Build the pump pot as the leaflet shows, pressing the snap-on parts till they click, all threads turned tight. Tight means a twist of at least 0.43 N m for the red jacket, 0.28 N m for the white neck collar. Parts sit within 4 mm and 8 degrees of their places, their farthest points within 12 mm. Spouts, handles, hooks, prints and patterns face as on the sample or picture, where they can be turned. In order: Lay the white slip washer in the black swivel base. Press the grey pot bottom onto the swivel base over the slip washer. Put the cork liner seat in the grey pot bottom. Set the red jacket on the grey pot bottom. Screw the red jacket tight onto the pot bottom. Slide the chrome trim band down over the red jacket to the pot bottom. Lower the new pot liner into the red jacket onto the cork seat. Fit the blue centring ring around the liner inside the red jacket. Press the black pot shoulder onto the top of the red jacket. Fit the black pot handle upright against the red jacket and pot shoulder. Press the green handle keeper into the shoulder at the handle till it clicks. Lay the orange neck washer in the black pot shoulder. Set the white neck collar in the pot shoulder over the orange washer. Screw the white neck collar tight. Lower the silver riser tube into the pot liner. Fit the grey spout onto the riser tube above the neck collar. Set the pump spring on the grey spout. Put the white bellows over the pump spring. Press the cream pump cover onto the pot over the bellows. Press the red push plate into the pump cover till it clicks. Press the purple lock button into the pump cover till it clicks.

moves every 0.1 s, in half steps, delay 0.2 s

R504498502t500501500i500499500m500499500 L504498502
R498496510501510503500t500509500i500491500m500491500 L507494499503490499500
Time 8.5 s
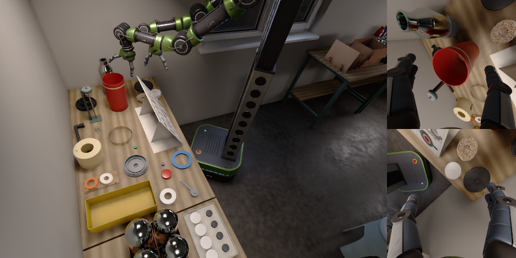C548 R455697564500600500403500525126t500425646i512574647m488574647e519617586 L405688535454588512585548478126t500575645i512426647m488426647e500626510

R487496523501524503500t500512500i500488500m500488500 L512486497507474499500
R474496536502542505500t500511500i500489500m500489500 L520480492511456496500
R464494547503556508500t500510499i500490499m500490499 L529474485513442495500
R458494555504564511500t500511500i500489500m500489500 L536472480514434493500
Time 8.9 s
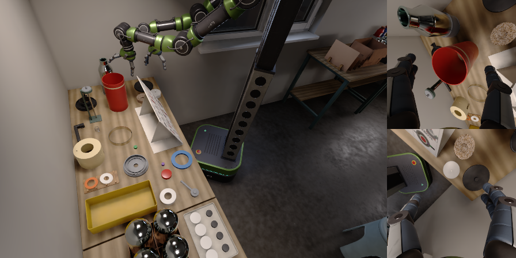C548 R453697565499600501405499533112t500434646i512564647m488564647e519617586 L406687535453588510587548486126t500575645i512426647m488426647e500626510

R456492559504568511500t500511500i500489500m500489500 L542472473517430493500
R456494561502570510500t500511500i500489500m500489500 L546474469518428491500
R455492563502570510500t500512500i500491500m500491500 L551476462518428491500
R459494558502566510500t500502500i500498500m500498500 L554476461518428491500
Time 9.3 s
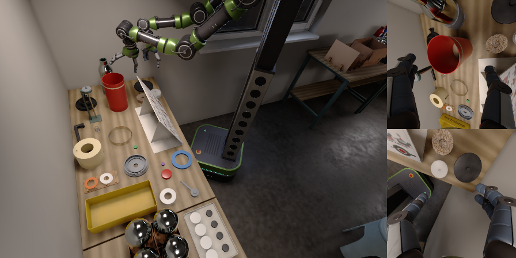C548 R445696574495600504423494564088t500447646i512552647m488552647e519617592 L411683531454589501587544522126t500575645i512426647m488426647e505630508

R462492553502560510500t500510500i500492500m500492500 L555476460516428490500
R470494545503552508500t500499500i500500499m500500499 L557476459516426490500
R477494535501542507500i500500499m500500499 L559474459516426490500
R485496526502528505500i500503500m500503500 L562474459518426491500
